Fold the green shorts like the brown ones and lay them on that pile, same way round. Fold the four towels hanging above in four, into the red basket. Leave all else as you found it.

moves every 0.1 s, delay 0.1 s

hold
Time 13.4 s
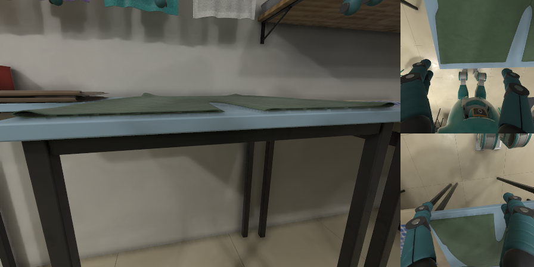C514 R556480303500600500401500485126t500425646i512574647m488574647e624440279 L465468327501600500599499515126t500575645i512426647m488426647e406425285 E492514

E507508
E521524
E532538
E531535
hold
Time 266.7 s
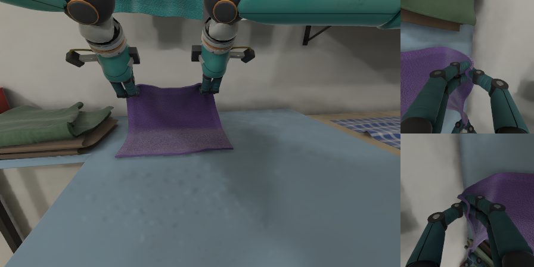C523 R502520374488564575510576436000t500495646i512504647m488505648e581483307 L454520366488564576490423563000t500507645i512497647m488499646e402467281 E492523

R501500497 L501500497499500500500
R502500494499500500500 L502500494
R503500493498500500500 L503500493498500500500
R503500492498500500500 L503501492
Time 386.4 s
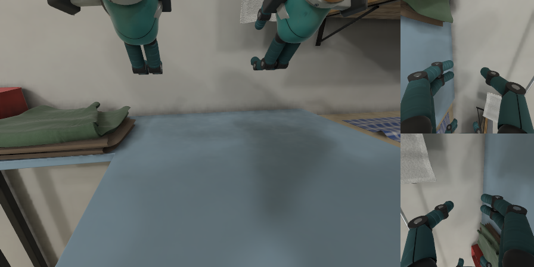C523 R526496346485534593506594466050t500466645i512533647m488533646e612481293 L475496339485534593495406534050t500534646i512467647m488467647e422439285 E492523

B500462500
B500463500
B500463500
B500464500
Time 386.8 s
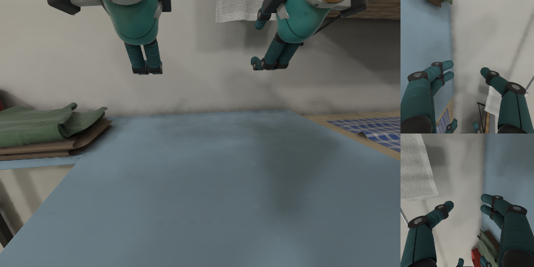C523 R526496346485534593506594466050t500466645i512533647m488533646e610481293 L475496339485534593495406534050t500534646i512467647m488467647e420439285 E492523

B500466500
B500467500
B500469500
B500471500
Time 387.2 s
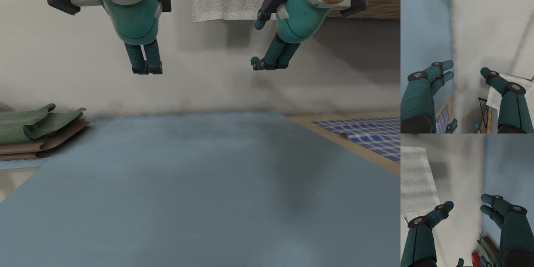C523 R526496346485534593506594466050t500466645i512533647m488533646e612481293 L475496339485534593495406534050t500534646i512467647m488467647e422439285 E492523

B500473500
B500475500
B500477500
B500480499
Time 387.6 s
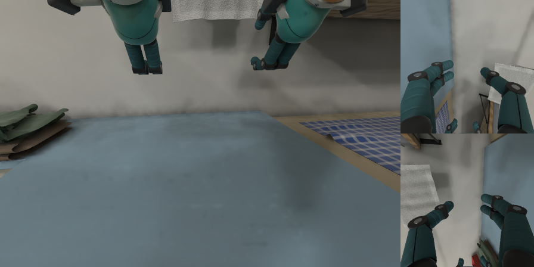C523 R526496346485534593506594466050t500466645i512533647m488533646e611481293 L475496339485534593495406534050t500534646i512467647m488467647e421439285 E492523

B500482499
B500485500
B500488501
B500490500
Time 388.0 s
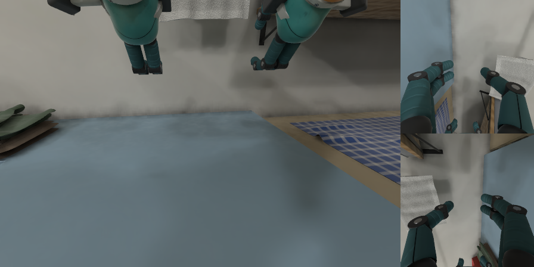C523 R526496346485534593506594466050t500466645i512533647m488533646e610481293 L475496339485534593495406534050t500534646i512467647m488467647e420439285 E492523

B500493500
B500496500
hold
hold
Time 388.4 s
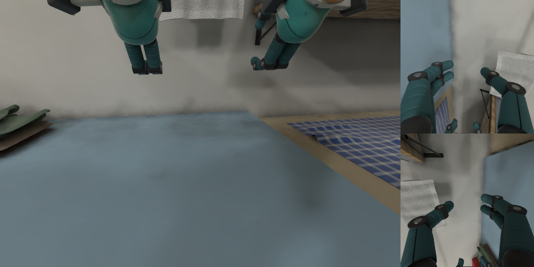C523 R526496346485534593506594466050t500466645i512533647m488533646e610481293 L475496339485534593495406534050t500534646i512467647m488467647e420439285 E492523

hold
hold
R500500501 L500500501
R500500506503500501500 L500500506503500500500
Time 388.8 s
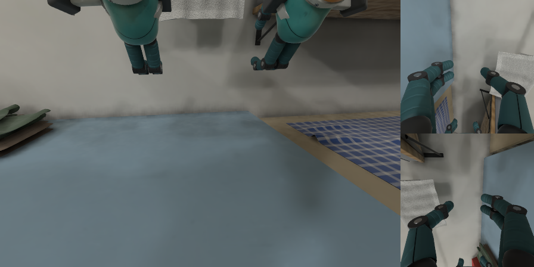C523 R526496346485534593506594466050t500466645i512533647m488533646e610481293 L475496339485534593495406534050t500534646i512467647m488467647e420439285 E492523

R499500511507500501500 L500501512507500501500
R499501514509500501500 L501502516509500502500
R498501517511500501500 L501501517510500502500
R498500520512500502500 L500501519512500501500
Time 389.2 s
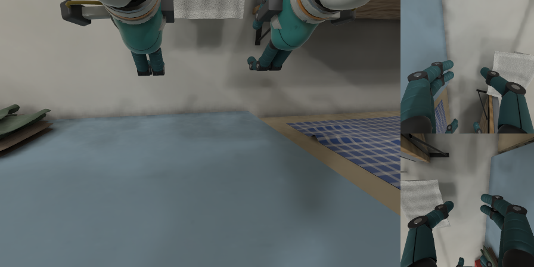C523 R526496352485522596504598479050t500466645i512533647m488533646e610485292 L475496345485522596497402522050t500534646i512467647m488467647e423442287 E492523

R498499521513500502500 L500501521514499501500
R498499523514500502500 L499501524515499502500
R498498524515500502500 L499500524515500502500
R498498524516499503500 L499501524515500502500
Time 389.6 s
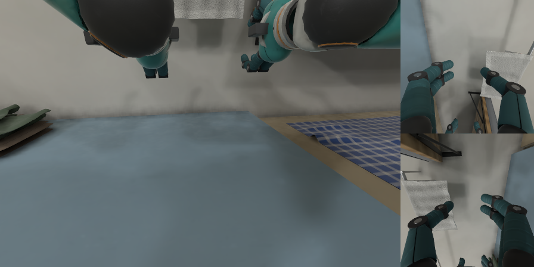C523 R524495361484504599501600496050t500466645i512533647m488533646e608489292 L474495354483503599500400503050t500534646i512467647m488467647e426448289 E492523

R498497525517499503500 L499500524516500502500
R498497526516500502500 L499500524516499502500e516518505
R498496525516500502500 L499499524516499502500
R498494524516500502500 L499497523516500502500
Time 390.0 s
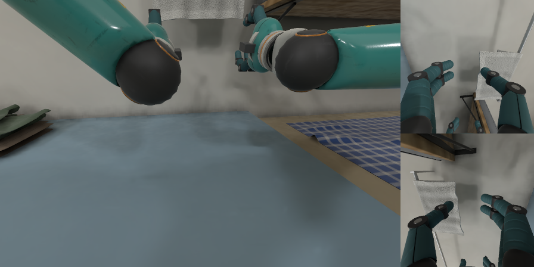C523 R523493373484476596496597523050t500466645i512533647m488533646e603497293 L474494366483476596504403476050t500534646i512467647m488467647e434458292 E492523

R498493524516500502500 L498496521515500502500
R498491523515500502500 L499493519514500502500
R498491521513500502500 L499493518513500502500
R499491518512500502500 L499493516512500502500
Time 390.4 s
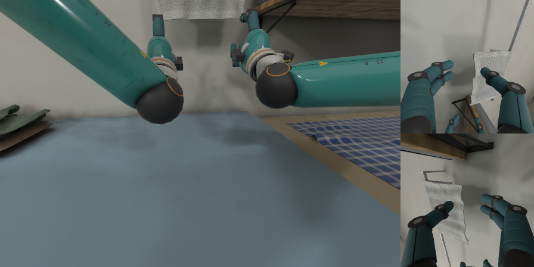C523 R522489382485457589493590542050t500466645i512533647m488533646e597500295 L473491374484457589507410458050t500534646i512467647m488467647e438465292 E492523

R499492516511500502500 L498494514510500502500
R498493514510500502500 L499494513509500502500
R499494512508500501500 L499494510508500501500
R500497507 L499497505
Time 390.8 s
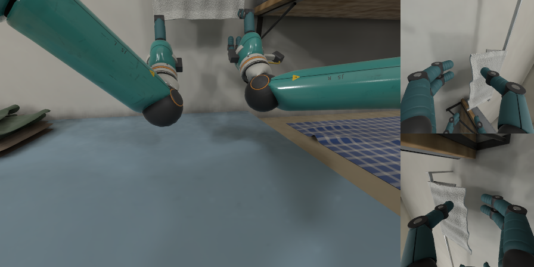C523 R521485390486442580490582557050t500466645i512533647m488533646e588502298 L473488380486442580510419443050t500534646i512467647m488467647e444473292 E492523

R500498502501500500500 L500499501501500500500
hold
L500500500
hold
R500498502501501500500 L499498502
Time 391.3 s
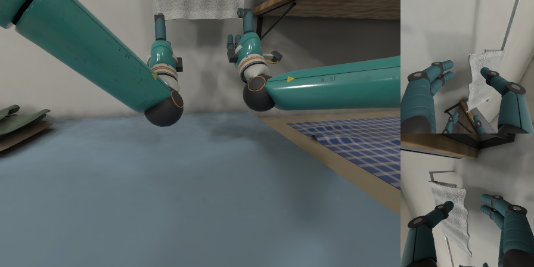C523 R521485390486441580490581558050t500466645i512533647m488533646e587502299 L473487381486441580510419442050t500534646i512467647m488467647e444473292 E492523

R499496503 L499495504501500500500
R499493505502500501500 L498492505502500500500
R499492506502500501500 L498492506502500501500
R498491506502500500500 L498491507502500501500
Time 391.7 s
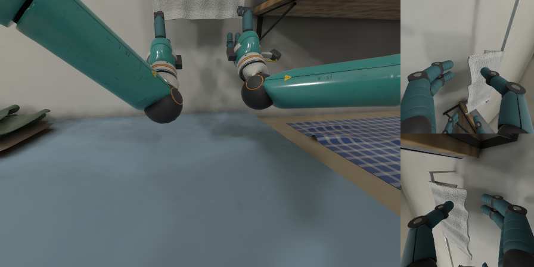C523 R521483391487440579490580559050t500466645i512533647m488533646e585502299 L472485382486440579510420441050t500534646i512467647m488467647e444473292 E492523

R498491507502500500500 L498490507502500500500
R499492507502500501500 L498490506502500500500
R499492506502500501500 L498491506502500500500
R499493505502500500500 L498493506502500500500
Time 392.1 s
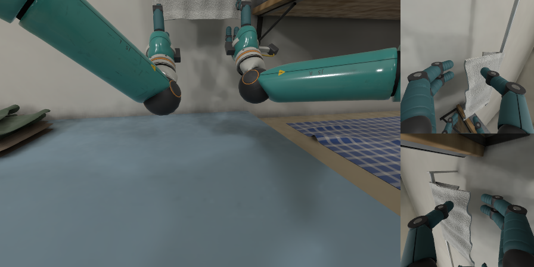C523 R520479395488437577489578562050t500466645i512533647m488533646e582500301 L471481385487437577510422438050t500534646i512467647m488467647e445473292 E492523

R499494504 L498495505
L499498502
hold
R500500500
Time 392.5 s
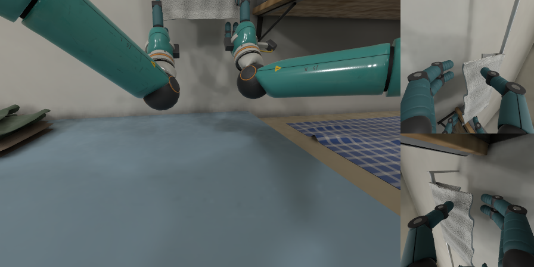C523 R519477396488436576490577563050t500466645i512533647m488533646e581499302 L471479387487436576510423437050t500534646i512467647m488467647e445473292 E492523

hold
Rt500504500i500496500m500496500 Lt500495500i500504500m500504500
Rt500505500i500495500m500495500 L500499500501500501500i500505500m500505500
R500499501i500495500 L500498500t500494500i500505500m500505500
Rt500505500i500495500m500495500 Lt500494500i500505500m500505500
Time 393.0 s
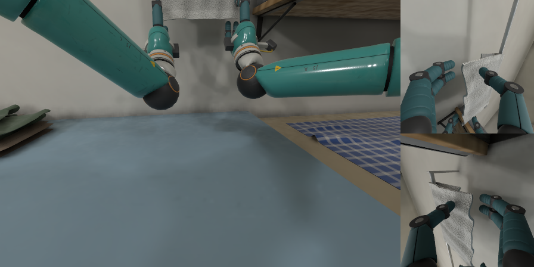C523 R519477396488436576490577563042t500470645i512529647m488529646e581499302 L471478387487435575511424436042t500529646i512471647m488471647e445473292 E492523

Rt500505500i500495500m500495500 Lt500494500i500505500m500505500
Rt500505500i500495500m500495500 Lt500494500i500505500m500505500
Rt500505500i500495500m500495500 Lt500494500i500505500m500505500
Rt500505500i500495500m500495500 Lt500494500i500505500m500505500
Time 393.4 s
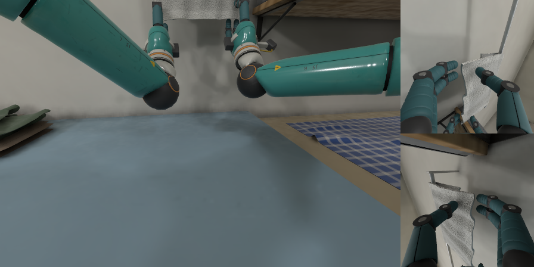C523 R519477396488436576490577563032t500475645i512524647m488524646e581499302 L471478387487435575511424436031t500523646i512476647m488476647e445473292 E492523

Rt500505500i500495500m500495500 Lt500494500i500505500m500505500
Rt500505500i500495500m500495500 Lt500494500i500505500m500505500
Rt500505500i500495500m500495500 Lt500494500i500505500m500505500
Rt500505500i500495500m500495500 Lt500494500i500505500m500505500
